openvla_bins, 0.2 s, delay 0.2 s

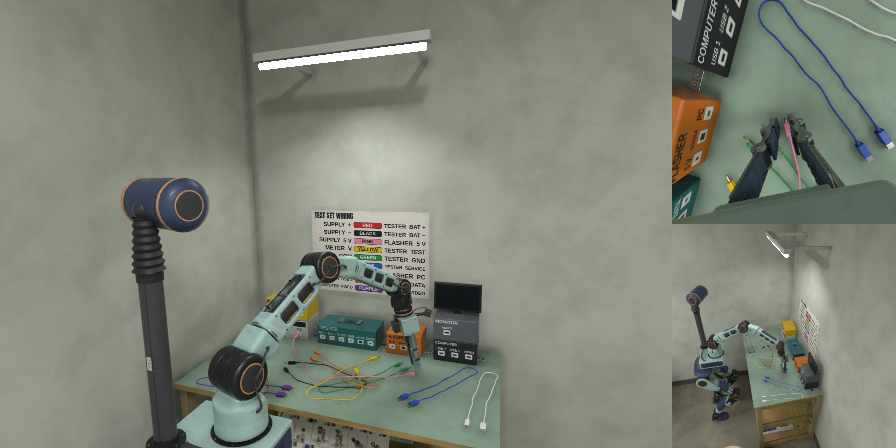R 281 484 1484, 25 95 19, 20 14 -97, 18. Base. Camera 1510, -3 -99 -15

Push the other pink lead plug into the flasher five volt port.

127 137 129 127 128 128 32 128 128 128
